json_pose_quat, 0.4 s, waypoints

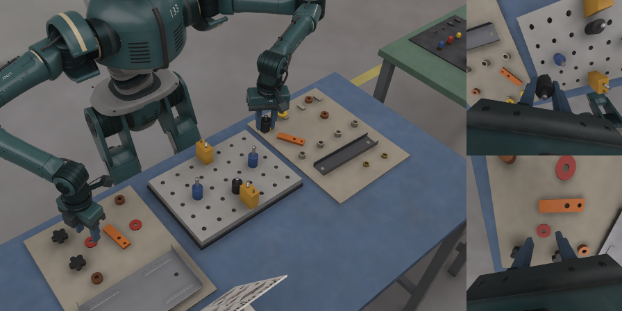R 381 -403 904, 0 0 -100, 94 34 0, 45. L 429 149 1008, -1 0 -100, -50 -86 1, 29. Base. Camera 1176 -602 1971, -53 45 -72, 63 78 3
{"right": {"position": [0.381, -0.403, 0.904], "rotation": [0.001, 0.573, 0.820, -0.001], "gripper": 0.045}, "left": {"position": [0.429, 0.149, 1.008], "rotation": [0.002, 0.965, -0.261, -0.003], "gripper": 0.029}, "base": [0.000, 0.000, 0.000]}

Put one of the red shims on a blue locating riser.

{"right": {"position": [0.381, -0.402, 0.904]}, "left": {"position": [0.406, 0.054, 0.990], "rotation": [0.004, 0.965, -0.262, -0.002], "gripper": 0.000}}
